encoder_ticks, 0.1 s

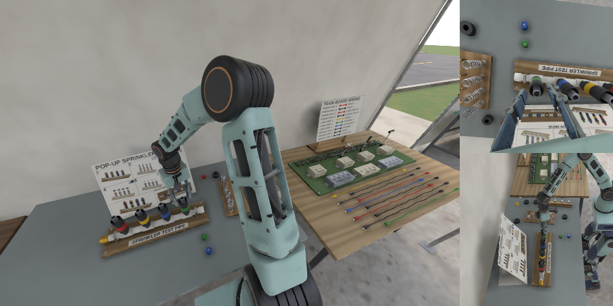R joints 3 30 29 110 -20 45 17, 459 167 173, 0 1 -100, -36 93 0, 49. Torso joints 406. Base. Camera 1 106 754, 74 -27 -62, -34 -94 0
2077,2392,2383,3295,1818,2560,2243,49,406,0,0,2048

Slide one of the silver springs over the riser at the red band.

2077,2392,2383,3295,1818,2561,2243,49,406,0,0,2048
